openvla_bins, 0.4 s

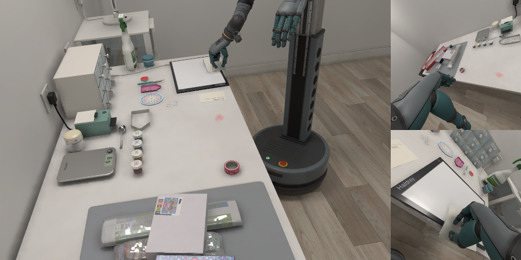R 115 -308 1620, 16 71 68, -98 18 4, 8, tips 15 31 124, 15 64 125, 7 44 74, -10 41 66, -21 39 60. L 285 -301 1092, 9 81 58, 61 -50 61, 96, tips 15 12 123, 21 -106 124, 4 -106 125, -13 -107 122, -28 -104 102. Camera 1459, -9 -81 -58

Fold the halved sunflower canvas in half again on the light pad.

117 131 126 128 128 128 23 128 128 128 128 127 129 128 128 128 128 128 128 128 128 128 128 128 128 128 128 128 255 128 128 128 128 128 128 128 128 128 128 128 128 128 128 128
